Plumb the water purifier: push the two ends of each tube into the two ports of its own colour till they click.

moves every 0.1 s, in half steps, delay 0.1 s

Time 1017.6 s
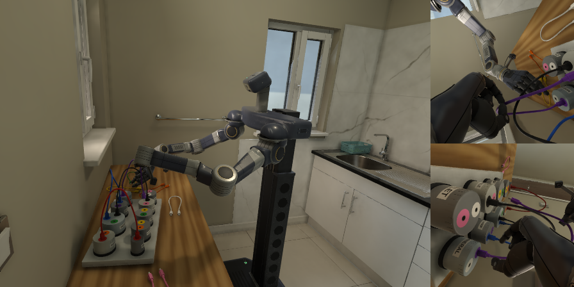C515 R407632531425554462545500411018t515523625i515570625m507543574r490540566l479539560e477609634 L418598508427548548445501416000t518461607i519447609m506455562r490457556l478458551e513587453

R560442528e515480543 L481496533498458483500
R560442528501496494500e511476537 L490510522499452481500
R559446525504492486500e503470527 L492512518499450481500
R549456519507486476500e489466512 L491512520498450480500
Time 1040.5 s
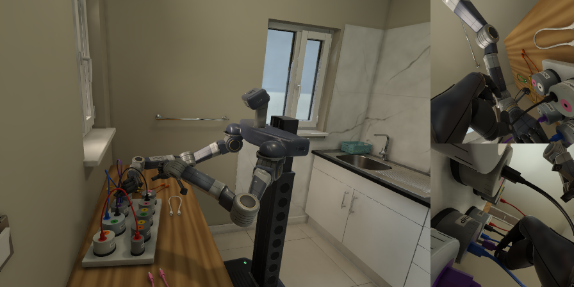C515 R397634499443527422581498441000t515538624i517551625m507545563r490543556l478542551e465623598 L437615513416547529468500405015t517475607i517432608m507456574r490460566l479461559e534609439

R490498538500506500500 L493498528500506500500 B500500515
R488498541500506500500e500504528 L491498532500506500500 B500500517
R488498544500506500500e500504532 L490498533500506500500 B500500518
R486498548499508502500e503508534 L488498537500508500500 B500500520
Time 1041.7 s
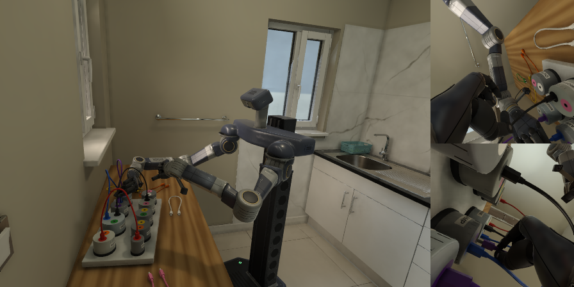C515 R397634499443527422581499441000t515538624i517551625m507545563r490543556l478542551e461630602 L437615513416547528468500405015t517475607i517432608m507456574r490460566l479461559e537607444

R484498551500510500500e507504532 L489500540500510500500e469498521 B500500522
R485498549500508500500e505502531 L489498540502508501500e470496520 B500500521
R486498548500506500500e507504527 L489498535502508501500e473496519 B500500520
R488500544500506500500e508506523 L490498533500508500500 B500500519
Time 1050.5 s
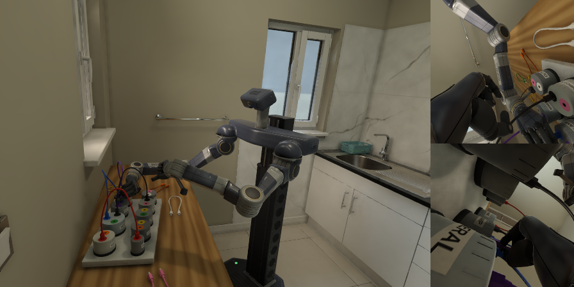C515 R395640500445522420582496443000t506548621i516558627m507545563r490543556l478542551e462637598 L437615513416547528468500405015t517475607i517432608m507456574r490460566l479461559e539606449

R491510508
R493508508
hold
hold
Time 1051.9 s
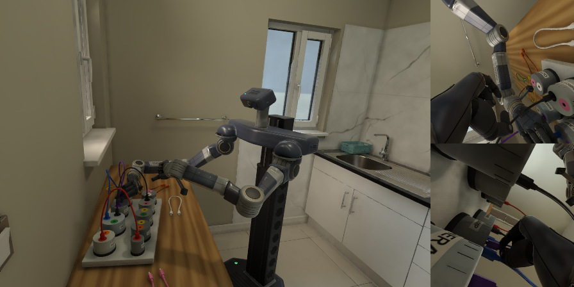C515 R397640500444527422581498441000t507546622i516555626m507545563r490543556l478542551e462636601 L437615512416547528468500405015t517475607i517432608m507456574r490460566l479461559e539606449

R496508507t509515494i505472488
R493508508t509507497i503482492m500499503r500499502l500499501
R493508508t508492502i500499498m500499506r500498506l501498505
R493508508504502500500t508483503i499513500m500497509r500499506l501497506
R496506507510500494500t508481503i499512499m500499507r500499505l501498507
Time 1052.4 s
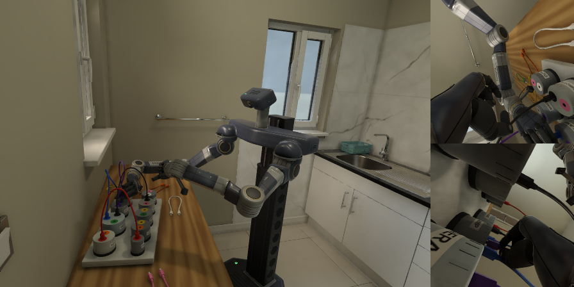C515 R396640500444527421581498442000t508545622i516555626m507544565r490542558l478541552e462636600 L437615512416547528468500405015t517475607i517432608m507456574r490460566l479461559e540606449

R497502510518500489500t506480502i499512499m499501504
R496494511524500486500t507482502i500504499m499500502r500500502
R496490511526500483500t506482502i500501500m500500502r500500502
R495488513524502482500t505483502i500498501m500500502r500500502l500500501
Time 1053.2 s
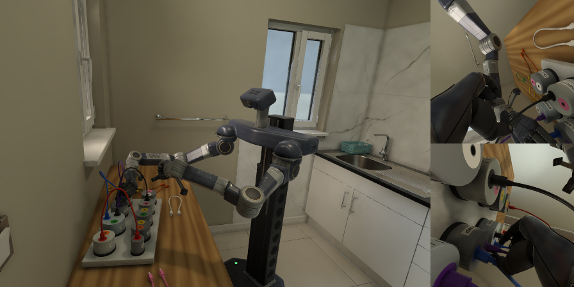C515 R398640500451555432581500442010t520530624i515566626m506544574r490541565l479539560e454624599 L437616512416547528469500405015t517475607i517432608m507456574r490460566l479461559e540606449

Rt496484501
R490492517t495484501
Rt494486501i500498499
R489484519t495499501i500493499
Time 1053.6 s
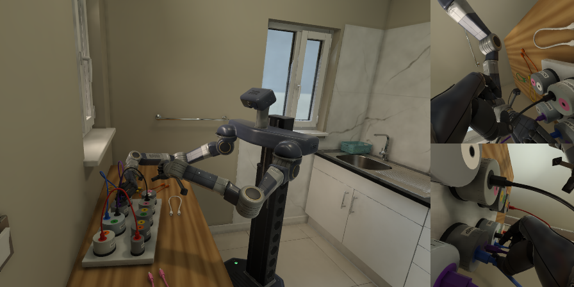C515 R398640500452555432581499442010t519529624i515566626m506544574r490540566l479539560e454624599 L437615512416547528468500405015t517475607i517432608m507456574r490460566l479461559e540605449

R488476521t496502501i500494500
R486474520t497500501
R491484516t497493501i500495500
Ri501494500
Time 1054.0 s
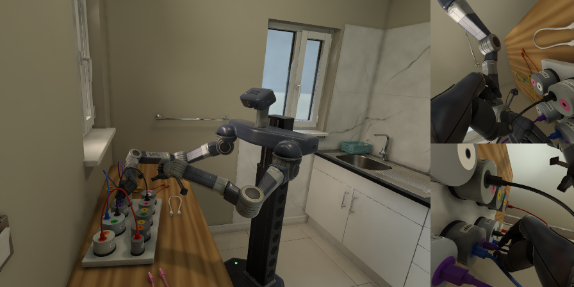C515 R397637502451555432581500441000t517537623i515560626m506544574r490540566l479539560e454623600 L437615513416547528468500405015t517475607i517432608m507456574r490460566l479461559e539606449

Ri501493500
Ri501493499
R496496507t499498501i501496499
Rt499505499i501490496m500500499r500500499l500500499
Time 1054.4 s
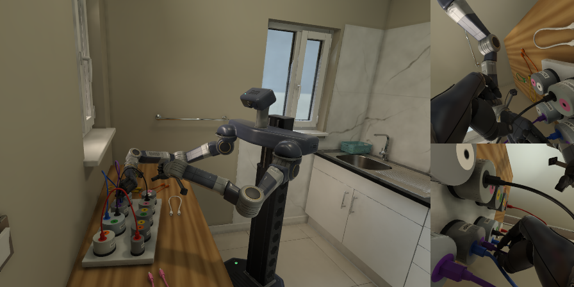C515 R397636502451555432581500441000t516535623i516556626m506544574r490540566l479539560e454623600 L437615513416547528468500405015t517475607i517432608m507456574r490460566l479461559e539606449

Ri501491497m500500497r500501498l500501498
Rt499503499
Rm500500497r500501498l501501498
Rt500502499i502491497m500500498r500500498l501500498
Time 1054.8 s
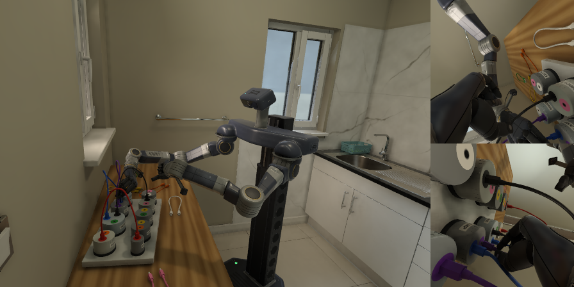C515 R397636502451555432581500441000t516539623i516554626m506544572r490541564l478540558e454623600 L437616513416547528468500405015t517475607i517432608m507456574r490460566l479461559e539606449

hold
Rt500502500
hold
R497500505
R496508502i501490497e497494498
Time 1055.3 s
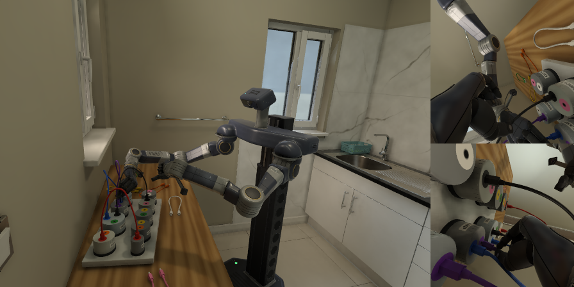C515 R397636502451555432581500441000t516540623i517554626m506544570r490540562l479540556e454622600 L437615513416547528468500405015t517475607i517432608m507456574r490460566l479461559e539606449

R496516502
R496524502t500502499
R496528500t501503499i502490497
R494522499
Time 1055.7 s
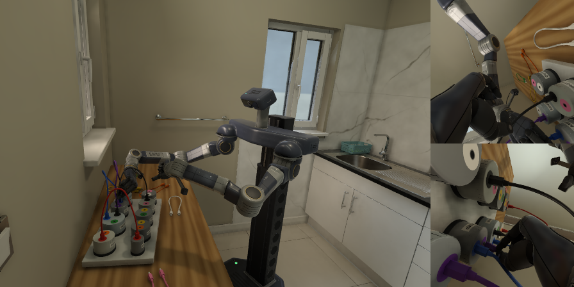C515 R397638502451554432581500441000t512540623i517551625m506544570r490540562l479540556e454623600 L437615513416547528468500405015t517475607i517432608m507456574r490460566l479461559e539606449

hold
Rt504504499
Ri501492497
hold
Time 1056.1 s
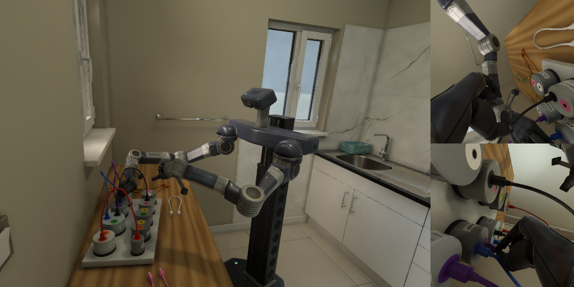C515 R397638502451554432581500441000t512540623i517550625m506544570r490540562l479540556e454623600 L437615513416547528468500405015t517475607i517432608m507456574r490460566l479461559e539606449

R494514503t504503500i501494498
R493512505t503497501i499503500m500500501r500500501l500500501
R492510507t503490501i498512500m500500503r500500502l500500502
Rt503488502i497518501m500500504
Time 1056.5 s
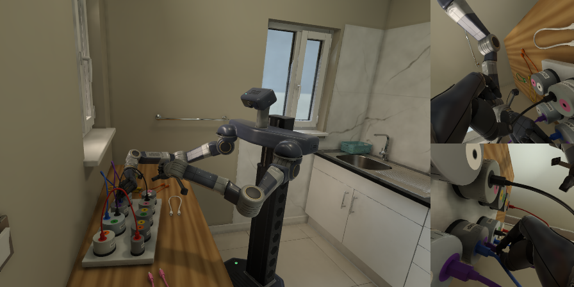C515 R396638502451554432581500442000t512540623i517551626m506544571r490540563l479540557e454623600 L437615513416547528468500405015t517475607i517432608m507456574r490460566l479461559e539606449

R490506501t504487502i498518500r500500502l500500502
R484500495t504486502i499512498r500500502
R482496494t505486502i500504498
Rt503485502i500498500
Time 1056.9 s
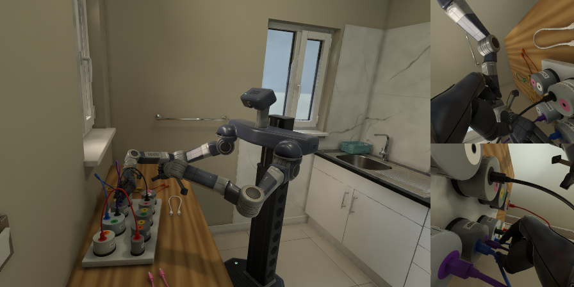C515 R395638501451555432581500441007t517534623i515569624m506544574r490540565l479539559e453621598 L437615512416547528468500405015t517475607i517432608m507456574r490460566l479461559e539606449

Rt500485502i500497501
Rt498484502i500497501
Rt497484502
Rt497484501
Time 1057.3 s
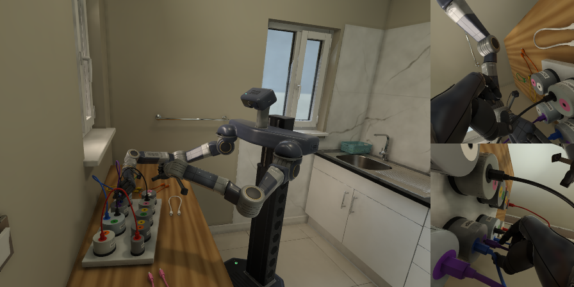C515 R395638500451555433581500441009t518531624i515567626m506544574r490540566l479540559e453621598 L437615512416547528468500405015t517475607i517432608m507456574r490460566l479461559e539606449

R489502507t496484501i500499500
hold
Rt497487501
hold
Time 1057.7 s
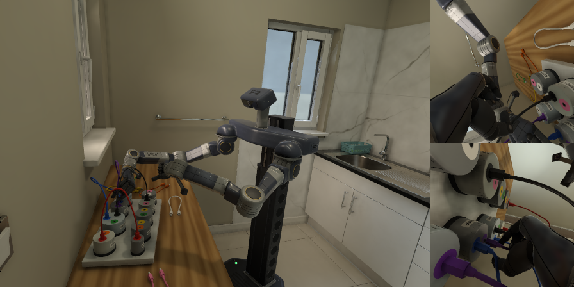C515 R395638500451555433581500441015t515525624i515566626m506544574r490540566l479540559e453621598 L437615512416547528468500405015t517475607i517432608m507456574r490460566l479461559e539606449

hold
Rt500494500
Rt500495500
R499498506t501505500i500494500
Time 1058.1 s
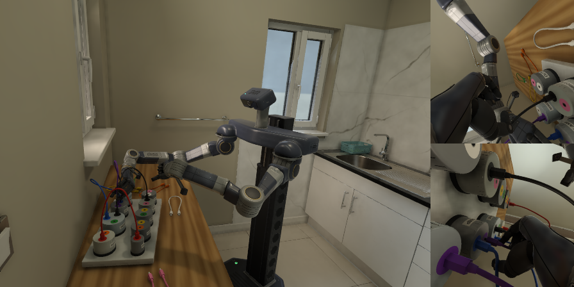C515 R394638501451555433581500441018t513522625i515566626m506544574r490540566l479540559e453621598 L437615513416547528468500405015t517475607i517432608m507456574r490460566l479461559e539606449

R504494509t501506500
R507494508t502506500i501494500
Rt502505500i501495500
Rt502505500i500499499
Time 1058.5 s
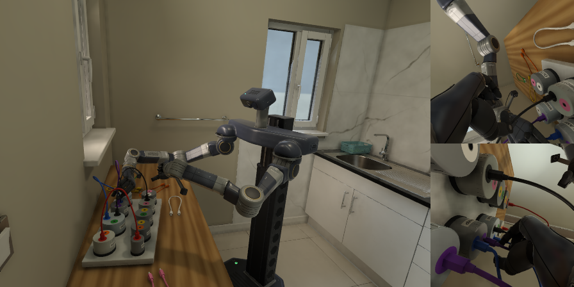C515 R395637501450555433581500441009t513529624i516561626m506544574r490540566l479540559e453621599 L437616513416547528468500405015t517475607i517432608m507456574r490460566l479461559e539606449

Rt502505500i500499499
Rt503505500
Rt503505500
Rt503506500i500499500
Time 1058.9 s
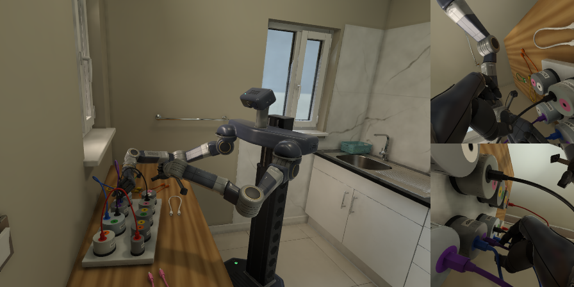C515 R395637502450555433581500441005t512533624i516561626m506544574r490540566l479540559e453621599 L437615513416547528468500405015t517475607i517432608m507456574r490460566l479461559e539606449

Rt503506500
Rt503506500
Rt503506500
Rt503506500
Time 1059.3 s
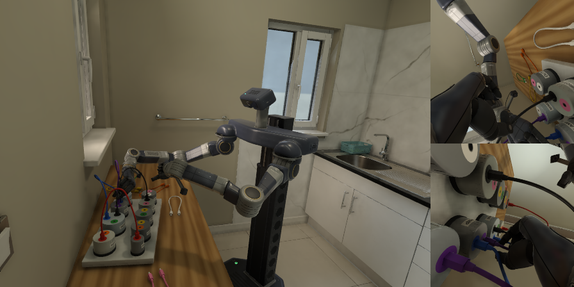C515 R395637502451555433581500441000t513538625i515562626m506544574r490540566l479540559e453621599 L437615513416547528468500405015t517475607i517432608m507456574r490460566l479461559e539606449

Rt502507500
hold
Rt502505500
Rt502504498i501492498
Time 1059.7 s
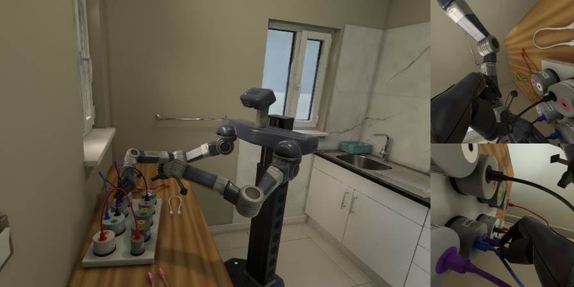C515 R395637502451555433581500441000t514545625i515561626m506544574r490540566l479540559e453621599 L437616513416547528468500405015t517475607i517432608m507456574r490460566l479461559e539606449

Rt503514495i503482495m500500497r500500498l500500498
Rt503522490i504475490r500500497
Rt503523490i504475490m500500497l501500497
Rm500500497r500500497
